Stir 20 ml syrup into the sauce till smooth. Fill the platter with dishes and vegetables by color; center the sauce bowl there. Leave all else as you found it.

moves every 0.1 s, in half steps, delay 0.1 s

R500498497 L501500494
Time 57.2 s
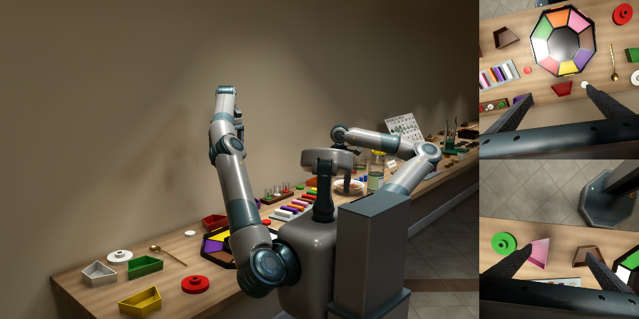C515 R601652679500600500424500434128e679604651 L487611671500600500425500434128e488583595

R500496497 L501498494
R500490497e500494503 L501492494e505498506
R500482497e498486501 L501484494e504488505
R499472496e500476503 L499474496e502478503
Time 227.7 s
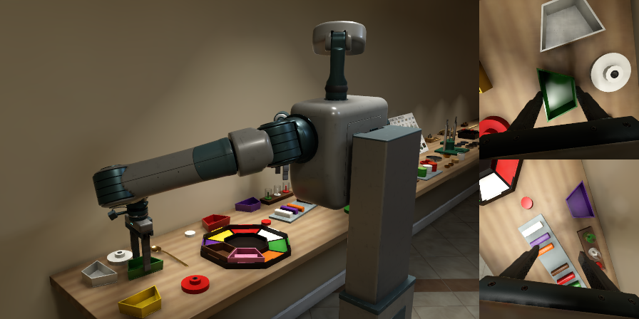C515 R549646732500600500477500597094e629594706 L411682592500600500441500581076e419583513

hold
L502476499
L504448499e495472496
L515410504e492456493
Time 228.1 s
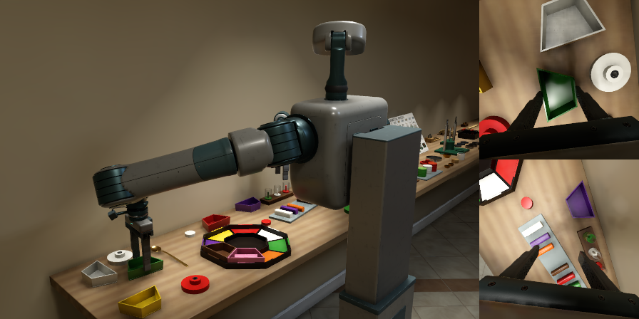C515 R549646732500600500477500597094e629594706 L412680592500600500441500581076e418581512

L536388511500498500500e492452496
L575402524500486500500e492464513
L615436536499472498500
L645470546499466498500
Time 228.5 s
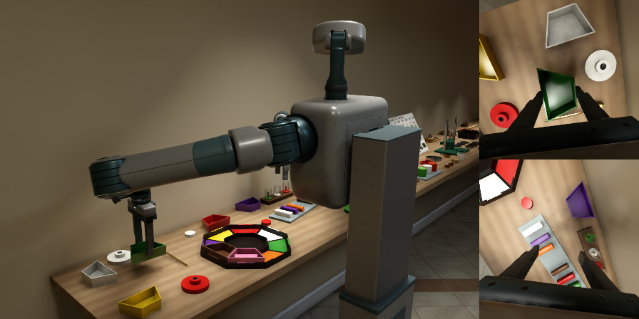C515 R549646732500600500477500597094e629594706 L419664594500600500438500578076e417575513

L654488552499464498500
L657494552499466498500
L658496551502466499500
L660496550502466499500e513532610
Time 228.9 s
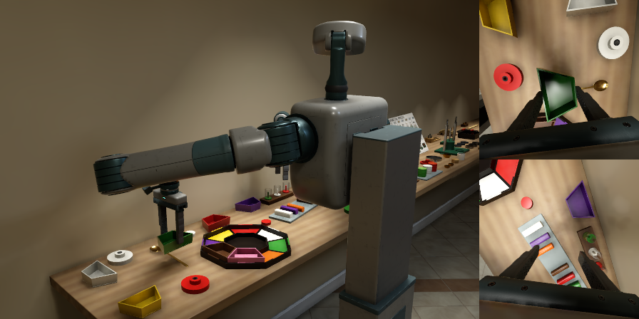C515 R549646732500600500477500597094e629594706 L444662603500600499423500564076e417579526

L660498550502464499500
L657498550499464498500
L658498551499466498500
L658498551499466498500
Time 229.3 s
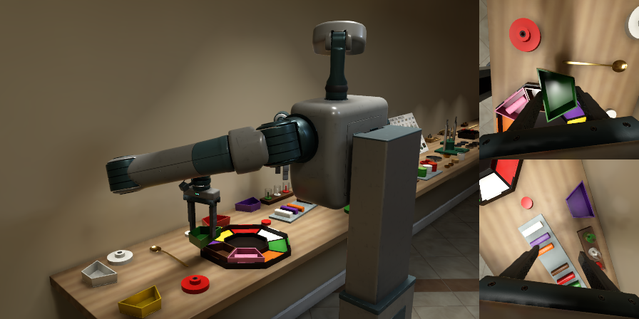C515 R549646732500600500477500597094e629594706 L471662612500600500412500547076e422586547

L658496551500466500500
L657498550502466499500
L657496550502466499500e582542636
L657496550502466499500e592540633
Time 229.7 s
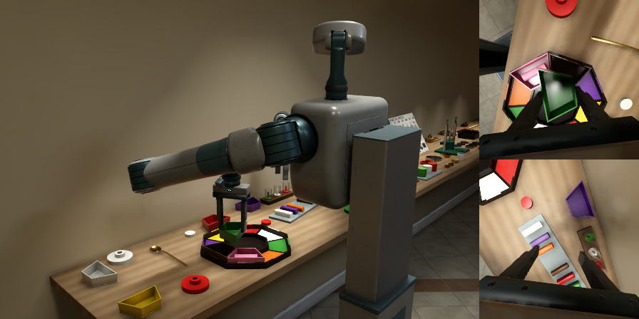C515 R549646732500600500477500597094e629594706 L497662621500600499404500529076e433594571

L654498549502466499500e603538628
L649506546500466500500
L637516542502468499500
L599532528502478499500
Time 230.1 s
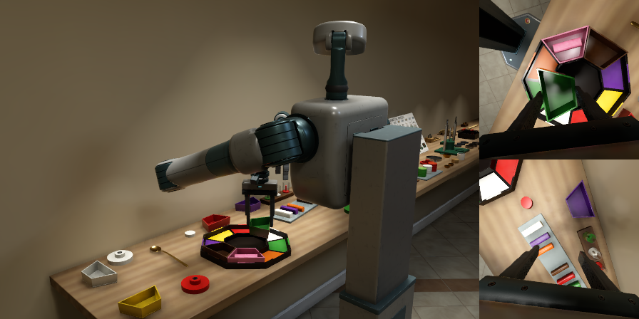C515 R549646732500600500477500597094e629594706 L523663630500600499400500509076e451601592

L558540517502488499500
L522532503
L506518498
L500504497
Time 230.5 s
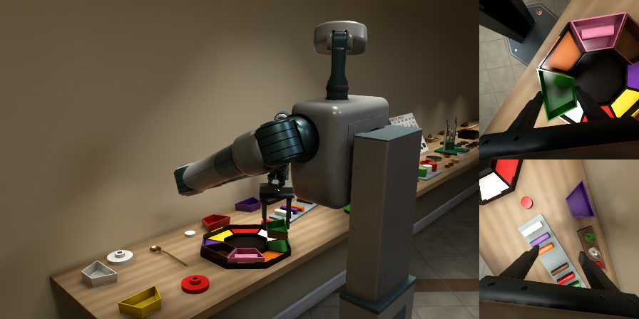C515 R549646732500600500477500597094e628594706 L533669633500600500400500502076e458606595

hold
hold
L506508501
L510522503
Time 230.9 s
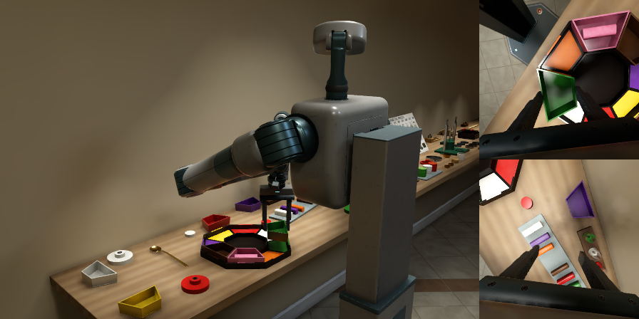C515 R549646732500600500477500597094e629594706 L533669633500600500400500502076e458606595

L510538500
L506546498
L502546496
L500540497
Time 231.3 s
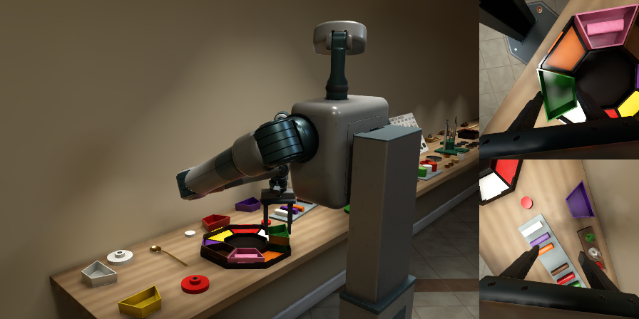C515 R549646732500600500477500597094e629594706 L535676634500600500400500502076e460610594

L500526497
hold
hold
hold
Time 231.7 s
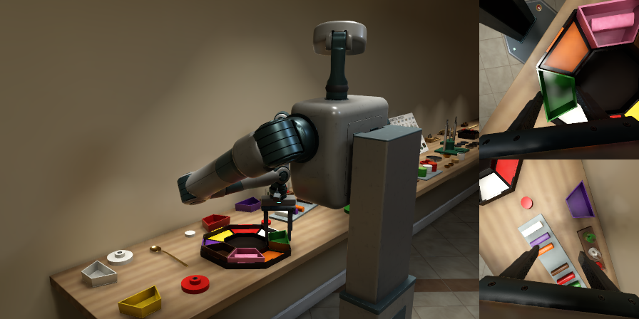C515 R549646732500600500477500597094e629594706 L535680634500600500400500502076e460612593

L500498497500500500512
hold
hold
hold
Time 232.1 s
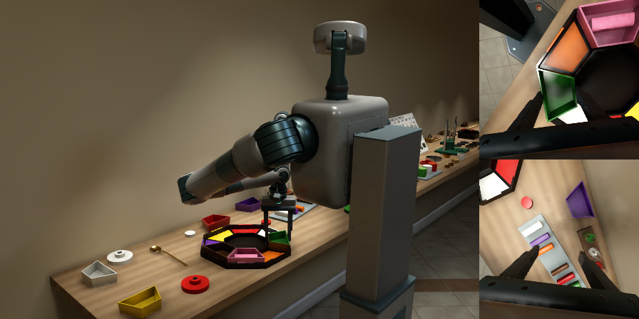C515 R549646732500600500477500597094e629594706 L535680634500600500400500502076e460612593

hold
hold
L499494498
L499476498
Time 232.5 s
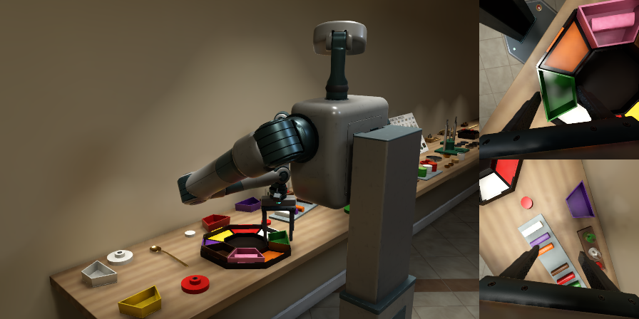C515 R549646732500600500477500597094e629594706 L535680634500600500400500502088e460612593

L496450495
L485418484e474454509
L466400465500500500507
L433416438500510500500
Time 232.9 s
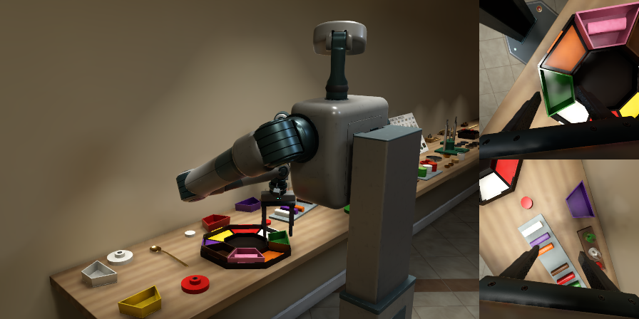C515 R549646732500600500477500597094e629594706 L534671633500600500400500502088e457606594

L406450411500520500500
L387480392500526500500
L380496387498528501500
L379502386498526501500
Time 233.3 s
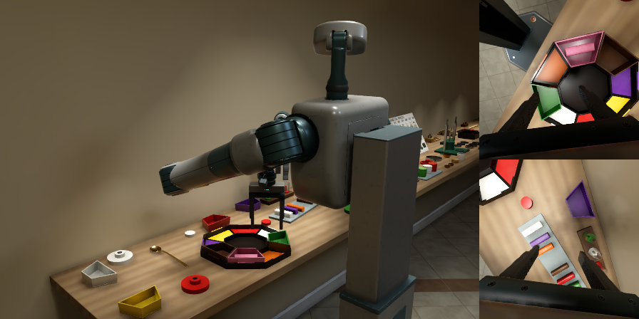C515 R549646732500600500477500597094e628594706 L518663619501600501401500512095e440600578

L380504387498524501500
L380502387498524501500
L381502384498524501500e424450322
L379502386500524500500e438444311
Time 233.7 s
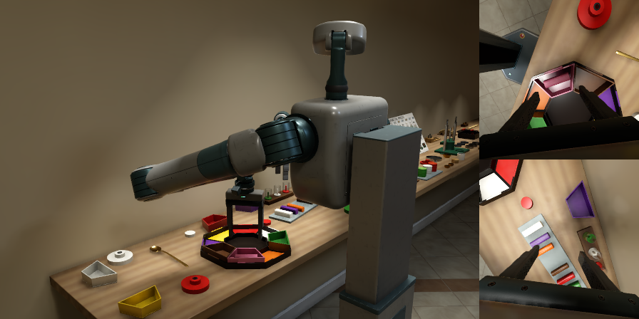C515 R549646732500600500477500597094e629594706 L498663600500600500404500527095e425594550

L379504386500524500500e454440305
L379504386500524500500
L379502386498524501500
L382502386498524501500
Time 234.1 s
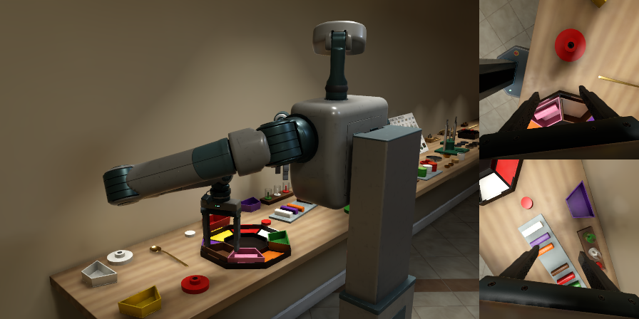C515 R549646732500600500477500597094e629594706 L477664581501600500408500540095e418584516

L380502387498524501500
L380504387500524500500
L380504387500524500500
L380504387500524500500
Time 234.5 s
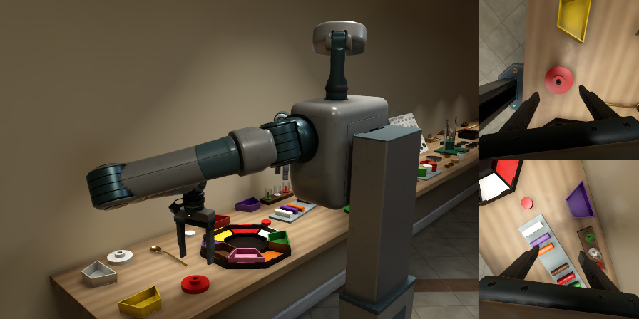C515 R549646732500600500477500597094e629594706 L457665563501600500415501552095e424574484

L380502387500524503500
L384502392500524503500
L392502399500524503500
L413502418500520500500
